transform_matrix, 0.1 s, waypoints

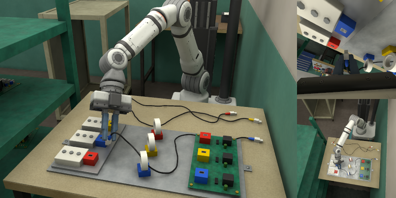R 734 -186 76, 68 14 -72, -50 81 -31, 13. Base. Camera 1337 72 519, -87 -21 -45, -23 97 0
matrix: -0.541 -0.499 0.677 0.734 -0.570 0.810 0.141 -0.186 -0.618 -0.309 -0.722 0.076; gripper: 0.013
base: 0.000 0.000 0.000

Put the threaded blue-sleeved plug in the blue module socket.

matrix: -0.554 -0.430 0.713 0.728 -0.493 0.860 0.136 -0.194 -0.671 -0.276 -0.688 0.079; gripper: 0.000
